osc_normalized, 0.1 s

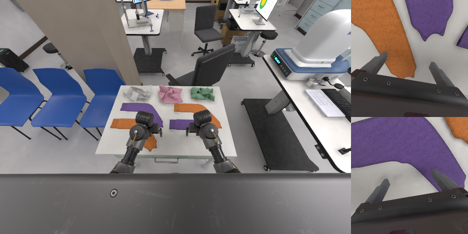R 437 -138 834, 0 0 -100, 0 -100 0, 110. L 432 154 836, 0 0 -100, 0 -100 0, 110. Base. Camera 122 0 1552, 53 0 -85, 0 -100 0

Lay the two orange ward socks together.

[0.000, 0.000, 0.000, 0.000, 0.000, 0.000, -1.00, 0.000, 0.000, 0.000, 0.000, 0.000, 0.000, -1.00, 0.120, 0.000, -0.007]
